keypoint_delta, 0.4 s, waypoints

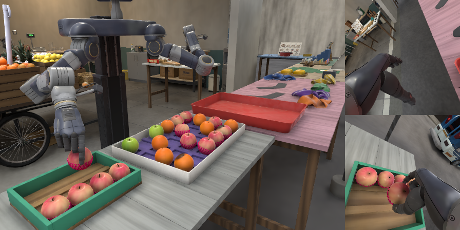R -275 329 639, -2 100 1, 46 2 -89, 42, tips 15 7 124, 15 83 125, 6 45 63, -10 42 56, -22 42 51. L 154 187 1731, 0 100 -1, -33 -1 -95, 96, tips 15 12 123, 21 -106 124, 4 -106 125, -13 -107 122, -28 -104 102. Base. Camera 1257, 0 31 95, 100 1 0

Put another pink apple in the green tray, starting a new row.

R432531421519502487489499507t501520498i501481497m500500500r500500500l501500500 L500500500 B500500500
